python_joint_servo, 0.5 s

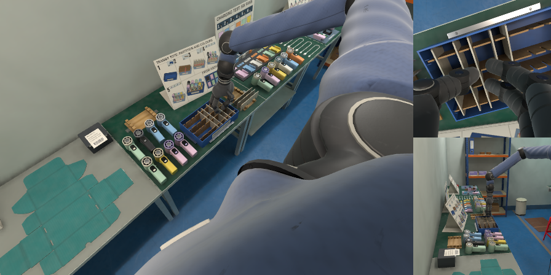R joints 88 72 -118 102 -59 -5 44, 613 -575 928, 1 4 -100, 26 96 4, 7, tips 0 -15 176, 15 14 178, -15 15 178. Torso joints 918. Base. Camera 108 -56 1721, 43 -35 -83, -64 -77 0
arm.servo_j([1.536, 1.251, -2.054, 1.780, -1.036, -0.089, 0.765])
arm.gripper.move(0.007)
arm.move_thumb(0.000, -0.015, 0.176)
arm.move_index(0.015, 0.014, 0.178)
arm.move_middle(-0.015, 0.015, 0.178)
torso.move(0.918)
base.move(0.000, 0.000, 0.000)

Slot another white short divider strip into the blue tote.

arm.servo_j([1.517, 1.273, -2.014, 1.616, -1.077, -0.038, 1.199])
arm.gripper.move(0.008)
torso.move(0.915)
